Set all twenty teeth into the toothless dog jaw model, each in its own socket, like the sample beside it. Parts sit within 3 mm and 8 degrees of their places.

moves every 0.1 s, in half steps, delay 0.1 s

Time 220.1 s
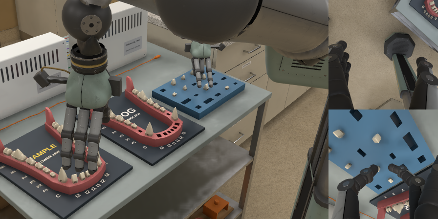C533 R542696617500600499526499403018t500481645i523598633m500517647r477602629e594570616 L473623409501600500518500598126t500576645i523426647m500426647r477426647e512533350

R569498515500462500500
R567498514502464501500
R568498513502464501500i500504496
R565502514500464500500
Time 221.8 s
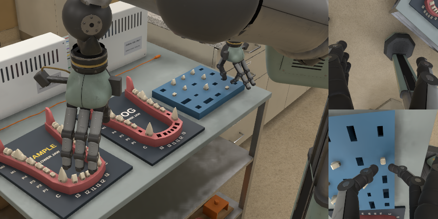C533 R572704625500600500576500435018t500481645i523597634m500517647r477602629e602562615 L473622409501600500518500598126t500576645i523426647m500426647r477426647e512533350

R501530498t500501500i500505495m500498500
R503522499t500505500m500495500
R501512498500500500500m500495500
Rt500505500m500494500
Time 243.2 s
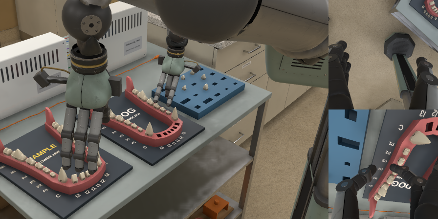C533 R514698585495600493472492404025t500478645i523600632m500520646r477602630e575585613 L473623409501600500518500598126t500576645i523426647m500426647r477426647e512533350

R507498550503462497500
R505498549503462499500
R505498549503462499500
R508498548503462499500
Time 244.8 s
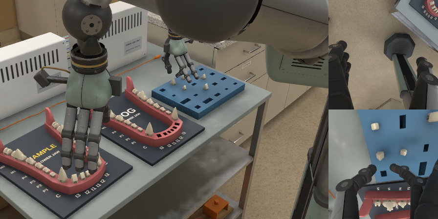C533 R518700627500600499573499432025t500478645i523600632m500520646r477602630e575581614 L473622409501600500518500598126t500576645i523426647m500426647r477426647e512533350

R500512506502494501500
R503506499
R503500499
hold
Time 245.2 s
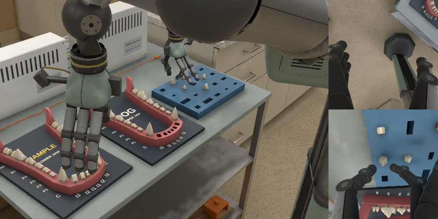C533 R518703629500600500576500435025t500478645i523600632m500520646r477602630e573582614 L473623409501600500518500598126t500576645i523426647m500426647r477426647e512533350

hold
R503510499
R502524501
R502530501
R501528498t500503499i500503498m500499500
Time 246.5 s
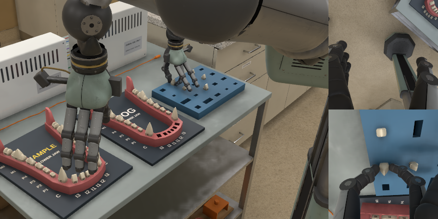C533 R518710629500600500576500435016t500484645i523602629m500518647r477602630e570587612 L473623409501600500518500598126t500576645i523426647m500426647r477426647e512533350

Rm500494498r500496503
Ri500496504r500494504
Ri500496503r500496503
Rr500496503
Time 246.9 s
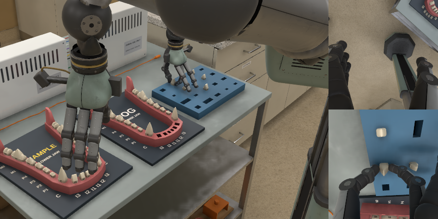C533 R518710629500600500576500435015t500484645i523597634m500517646r477598633e570587612 L473623409501600500518500598126t500576645i523426647m500426647r477426647e512533350

Ri500499500
Ri500499501
hold
hold
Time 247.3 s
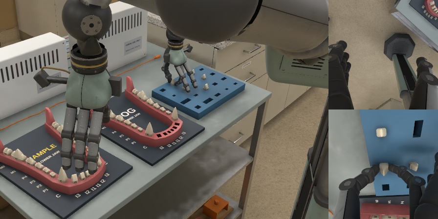C533 R518710629500600500576500435015t500484645i523594636m500517646r477593636e570587612 L473623409501600500518500598126t500576645i523426647m500426647r477426647e512533350

R503498499
R503494499i500501499
R503486499
R503480499
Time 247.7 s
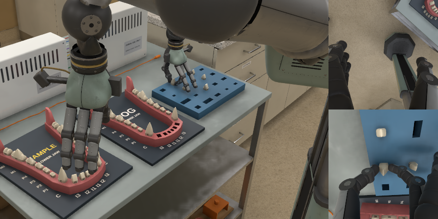C533 R518710629500600500576500435015t500484645i523593637m500517646r477593636e570587612 L473623409501600500518500598126t500576645i523426647m500426647r477426647e512533350

R501476498t500503499i500499500m500495499
R500472494500502500500
R500456478500504500500
R496440458500506500500
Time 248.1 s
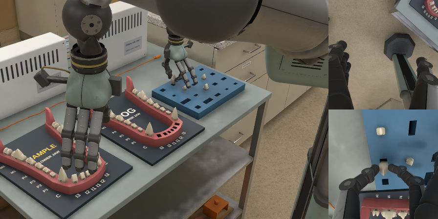C533 R518705628500600500575500434015t500484645i523593637m500516647r477593637e572584613 L473622409501600500518500598126t500576645i523426647m500426647r477426647e512533350

R491438433500508500500
R487448410500512500500
R485468396500514500500
R485484392500516500500
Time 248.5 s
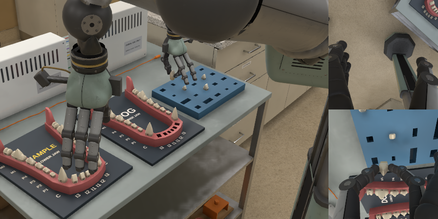C533 R516694616500600500571500430015t500484645i523593636m500516647r477593637e577579615 L473622409501600500518500598126t500576645i523426647m500426647r477426647e512533350

R486494390500516500500
R485498392500514500500
R486500390500514500500e457520490
R486500390500516500500
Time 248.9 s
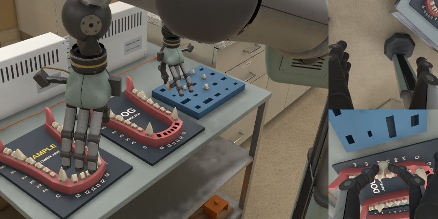C533 R512692589500600501562501421015t500484645i523593636m500516647r477593637e573582614 L473623409501600500518500598126t500576645i523426647m500426647r477426647e512533350

R485498392500516500500
R486498390499514502500
R485498392500514500500
R487502393500516500500
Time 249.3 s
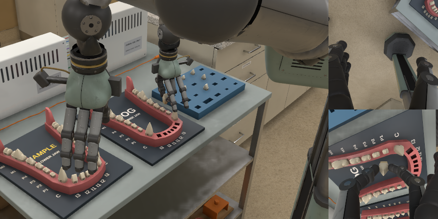C533 R509692568499600501554501416015t500484645i523593636m500516647r477593637e562588610 L473623409501600500518500598126t500576645i523426647m500426647r477426647e512533350

R486510394500516500500
R487520399500514500500e428542447
R490532413502512501500e437540446
R492538435502508501500
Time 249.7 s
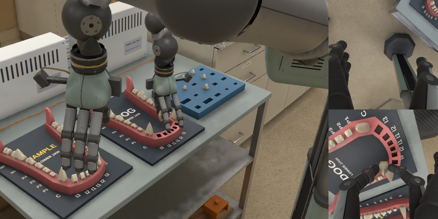C533 R506694545500600501544501410015t500484645i523593636m500516647r477593637e547597600 L473623409501600500518500598126t500576645i523426647m500426647r477426647e512533350

R497530463500504500500
R499518485499502502500
R503510497
hold
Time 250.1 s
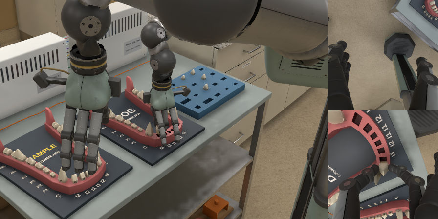C533 R505701535499600502540502408015t500484645i523593636m500516647r477593637e541603593 L473623408501600500518500598126t500576645i523426647m500426647r477426647e512533350

hold
hold
hold
R501502503504500500500
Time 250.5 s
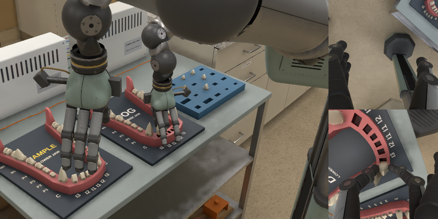C533 R505701536499600502540502408015t500484645i523593636m500516647r477593637e541603593 L473623409501600500518500598126t500576645i523426647m500426647r477426647e512533350

R502506505507498498500e477496487
R503508503
R502506501e487492495
R502506501
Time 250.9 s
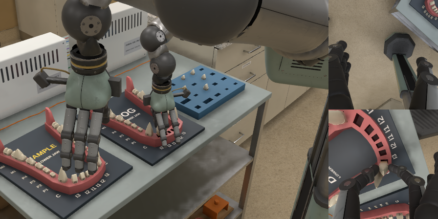C533 R505703536500600505541505409015t500484645i523593636m500516647r477593637e539603592 L473623409501600500518500598126t500576645i523426647m500426647r477426647e512533350

R502506501
R504510500
R503510499
R502510501
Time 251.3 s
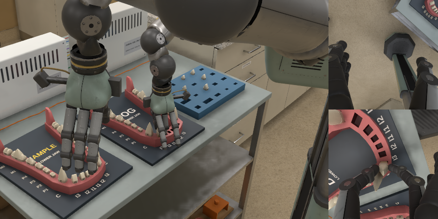C533 R505704536500600505541505409015t500484645i523593636m500516647r477593637e538603591 L473623409501600500518500598126t500576645i523426647m500426647r477426647e512533350

R502510501
R502506501
hold
hold
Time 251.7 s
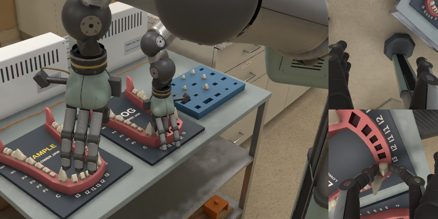C533 R505707536500600505541504409015t500484645i523593636m500516647r477593637e538604591 L473623409501600500518500598126t500576645i523426647m500426647r477426647e512533350

hold
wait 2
R502498501t500502499m500498499
R502496501t500501500m500499500
Rt500499500m500501500
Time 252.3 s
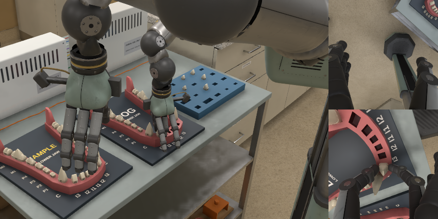C533 R505707536500600505541505409016t500484645i523593636m500517647r477593637e538603591 L473623409501600500518500598126t500576645i523426647m500426647r477426647e512533350

hold
R502498501t500498500m500501500
R502494501m500501500
R502484501t500496500i500501500m500503500r500501500
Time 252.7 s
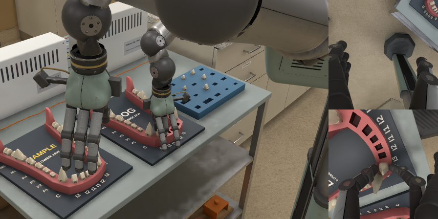C533 R505706536500600505541505409018t500482645i523593636m500518647r477593637e538603591 L473623409501600500518500598126t500576645i523426647m500426647r477426647e512533350

R505474504i500505497m500502500r500505496
R512456519500498500500i500507495r500506495
R519442541500494500500i500506495e514448537
R529448566500492500500i500505496r500506495e534436553
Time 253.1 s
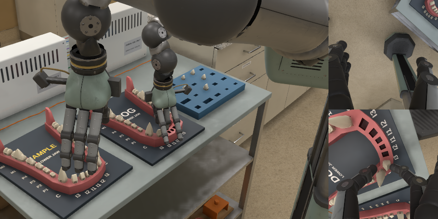C533 R506699539500600505542505409024t500479645i523598633m500520647r477596635e539600594 L473623408501600500518500598126t500576645i523426647m500426647r477426647e512533350

R540462588498490499500r500507494e564444558
R546480599498488499500i500502498e587456558
R547492603498488499500e596464551
R548500606498488499500r500503497
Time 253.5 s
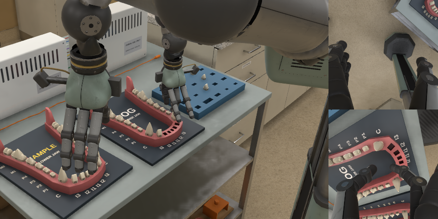C533 R514692558499600504549504413024t500479645i523601630m500520647r477600632e552588606 L473623409501600500518500598126t500576645i523426647m500426647r477426647e512533350

R546500605498488499500i500503497r500503497
R544498604500488500500
R544498600498488499500r500504497
R546500600498488499500
